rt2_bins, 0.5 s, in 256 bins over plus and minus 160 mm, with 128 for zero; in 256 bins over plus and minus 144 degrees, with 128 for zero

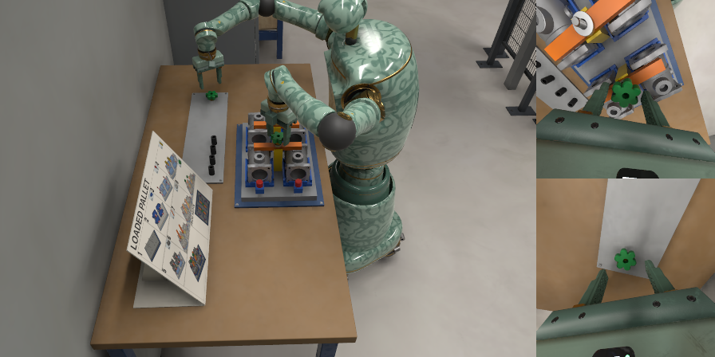R 613 -195 81, 0 -1 -100, 89 47 0, 66. L 367 232 160, 0 0 -100, -71 70 0, 57. Base. Camera 439 1333 1104, -3 -70 -72, -100 3 0

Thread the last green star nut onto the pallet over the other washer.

0 128 128 128 128 128 128 103 128 128 129 128 128 127 176 128 128 128
